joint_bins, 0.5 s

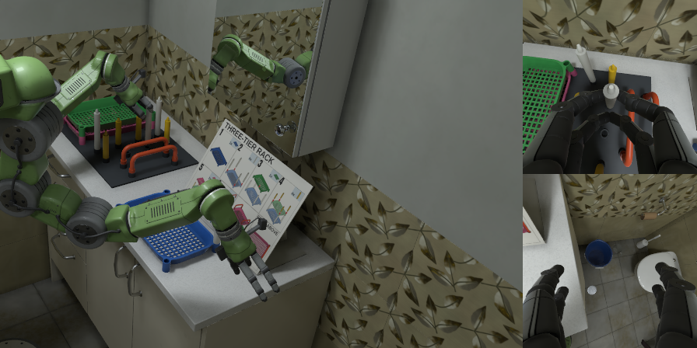R joints 55 -10 64 66 35 -110 91, 390 -639 142, 28 -41 -86, -40 -87 29, 126, tips 18 -74 147, 18 74 147, -18 74 147, -18 -74 147. L joints -6 12 47 62 149 101 -121, 707 128 175, 60 -7 -80, -11 -99 0, 12, tips 19 15 144, 18 -13 145, -18 -4 145, -18 4 145. Torso joints 747. Base. Camera -521 -1215 1142, 70 47 -54, 62 -77 14

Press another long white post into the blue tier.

128 128 128 128 128 128 128 255 128 128 128 128 128 128 128 128 128 128 128 128 106 123 170 129 94 192 92 0 128 130 130 128 126 132 128 125 132 128 130 132 128 128 128 128
